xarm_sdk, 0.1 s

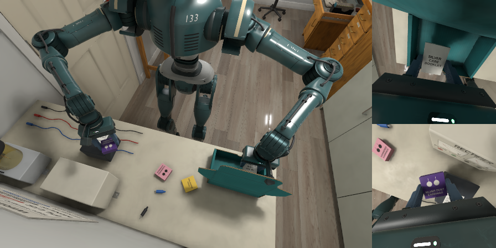R 511 -166 137, 16 12 -98, 59 -81 0, 54. L 430 394 105, 0 0 -100, 1 -100 0, 54. Base. Camera 698 208 764, -50 -14 -86, -28 96 0
right.set_servo_cartesian([511.2, -166.4, 137.2, -179.9, -11.3, 35.8])
right.set_gripper_position(415)
left.set_servo_cartesian([430.4, 393.6, 105.2, -180.0, 0.0, 0.5])
left.set_gripper_position(418)
base.move(0.0, 0.0, 0.0)

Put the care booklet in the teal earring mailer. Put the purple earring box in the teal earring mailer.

right.set_servo_cartesian([511.2, -166.3, 137.2, -179.9, -11.3, 35.8])
right.set_gripper_position(371)
left.set_servo_cartesian([431.8, 394.4, 100.7, -180.0, 0.0, 0.5])
left.set_gripper_position(357)
base.move(-0.1, -0.1, 0.0)
